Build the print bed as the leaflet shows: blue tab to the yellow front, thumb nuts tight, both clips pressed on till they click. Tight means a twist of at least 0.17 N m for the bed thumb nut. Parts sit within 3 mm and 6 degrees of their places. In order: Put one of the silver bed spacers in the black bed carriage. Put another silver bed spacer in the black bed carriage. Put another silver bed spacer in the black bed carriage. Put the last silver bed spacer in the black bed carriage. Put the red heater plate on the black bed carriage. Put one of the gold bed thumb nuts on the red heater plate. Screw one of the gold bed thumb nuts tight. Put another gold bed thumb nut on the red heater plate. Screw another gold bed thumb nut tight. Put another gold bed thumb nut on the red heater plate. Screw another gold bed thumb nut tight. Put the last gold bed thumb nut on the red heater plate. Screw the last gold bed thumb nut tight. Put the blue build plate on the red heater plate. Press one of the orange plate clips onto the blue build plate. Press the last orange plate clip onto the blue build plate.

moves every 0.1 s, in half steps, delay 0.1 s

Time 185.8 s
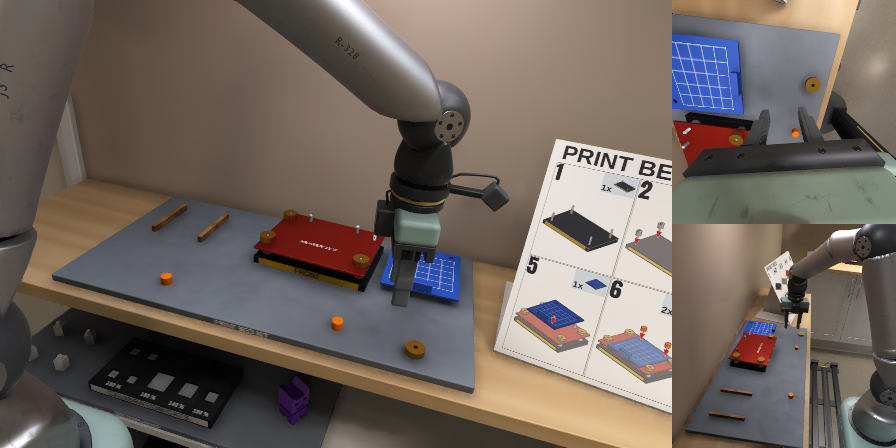C528 R530585362500600500500500400041e453484341

R522502455498472501500
R513502470499482498500
R507502483499488498500
R505502493500494500500
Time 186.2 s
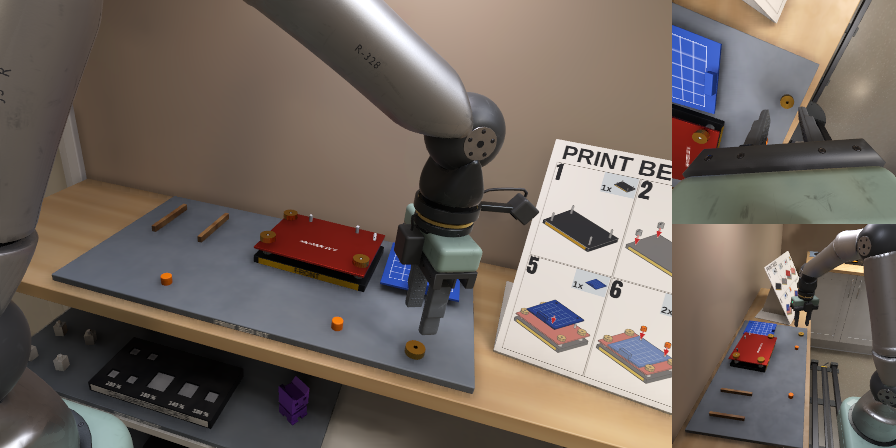C528 R534586354500600500519500402041e455484339

R502500499
hold
hold
hold
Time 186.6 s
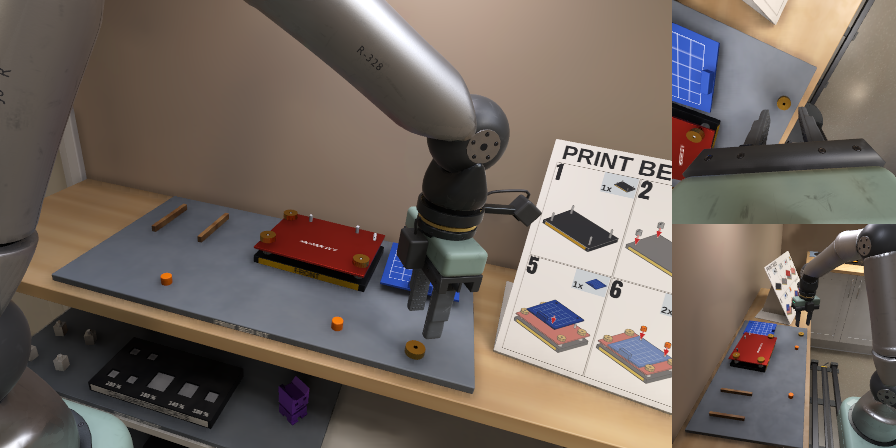C528 R534586353500600500521500402041e456484339

R500522500
R499546498
R497552500
R497546500
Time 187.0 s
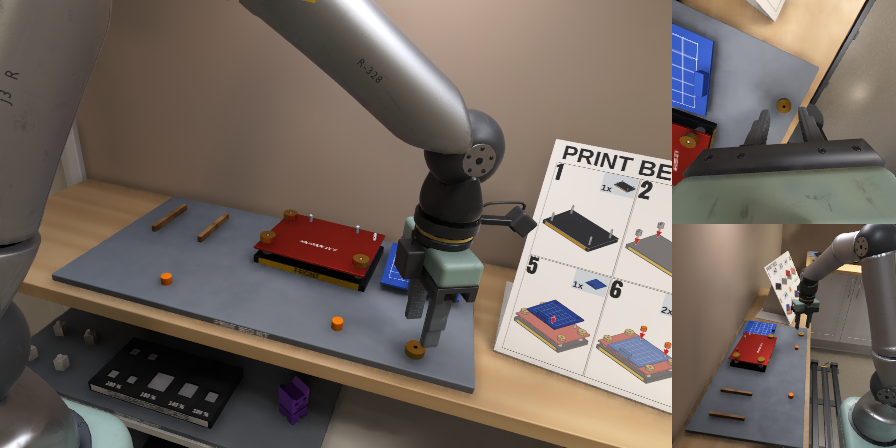C528 R534592353500600500521500402041e459486341

R500534500
R500522500
hold
R500502500
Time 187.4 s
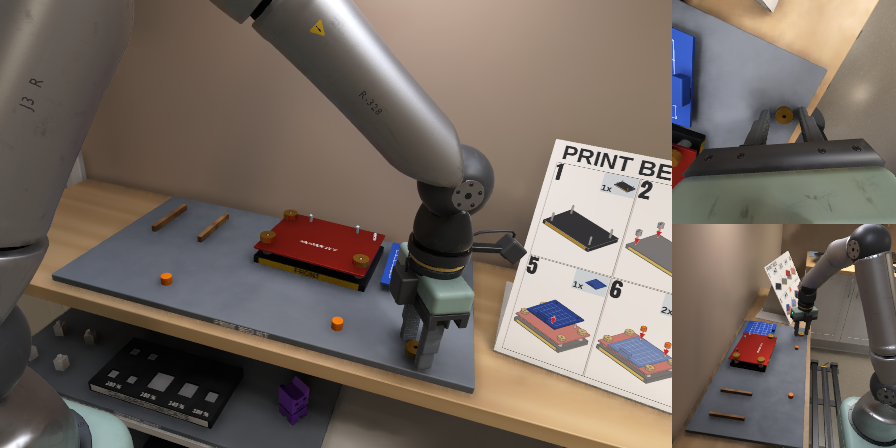C528 R533599353500600500521500402041e461487343

hold
R500500500500500500460
hold
hold
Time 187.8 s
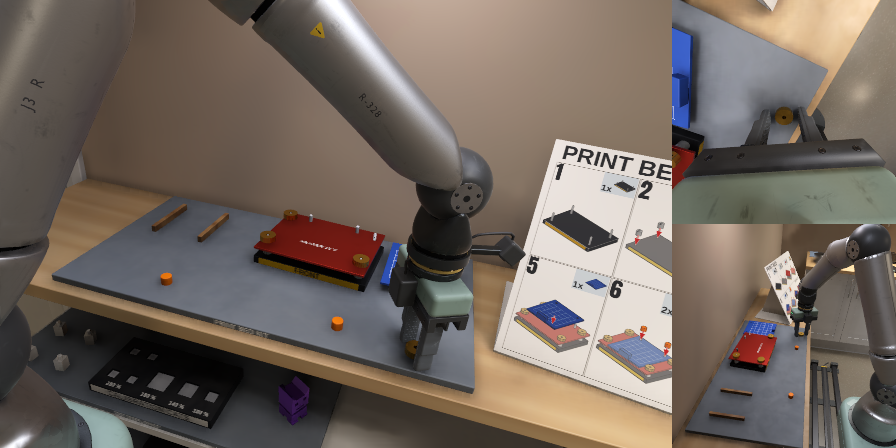C528 R534599353500600500521500402024e461487343

hold
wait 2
R500466500500486500500
R500432500500472500500
R498420504500466500500
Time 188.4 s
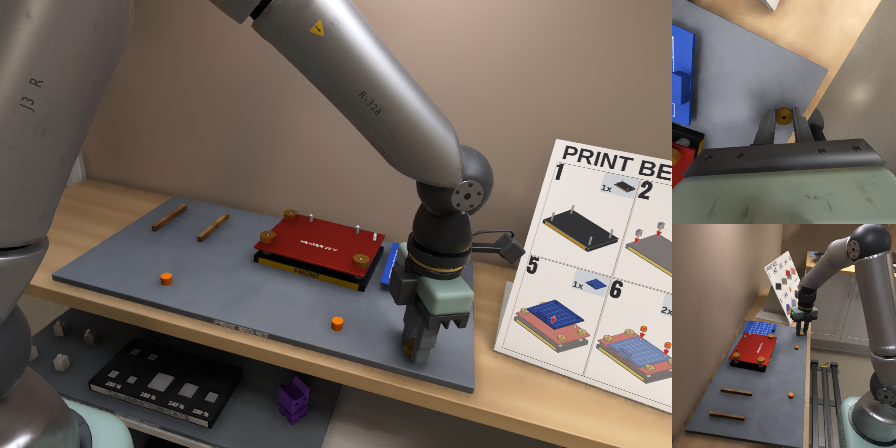C528 R534594353500600500528500404023e458485340

R499426514500464500500
R495440534500464500500
R490458556500464500500
R487478583500464500500
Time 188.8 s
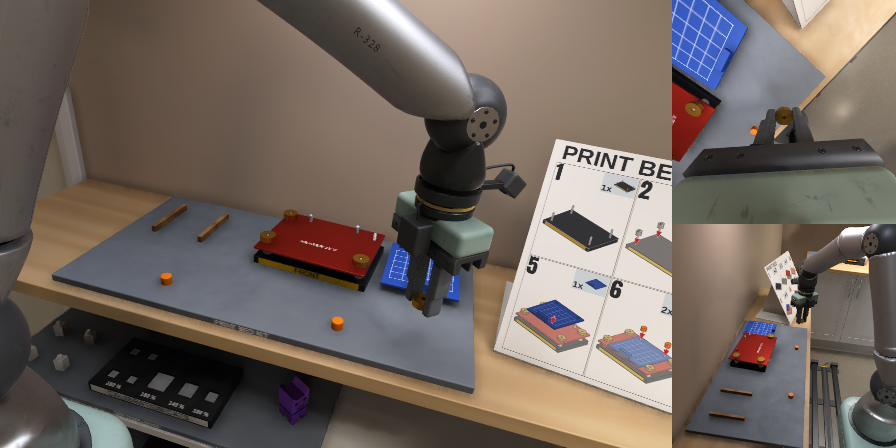C528 R533579359500600500553500415023e453483337

R485490598500466500500
R483498605500466500500
R483500605501466502500
R483498605501466502500
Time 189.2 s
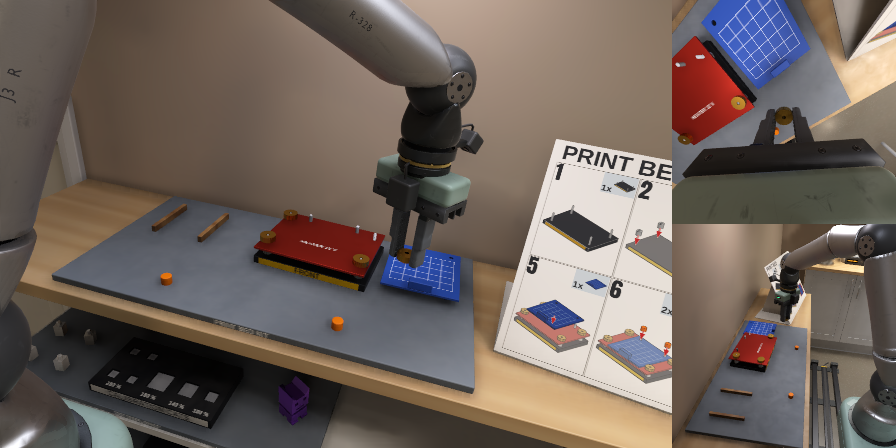C528 R529577380500600500573500432023e454485344

R483498605500468500500
R483498605502468499500
R485500598502468499500
R491506572500476500500
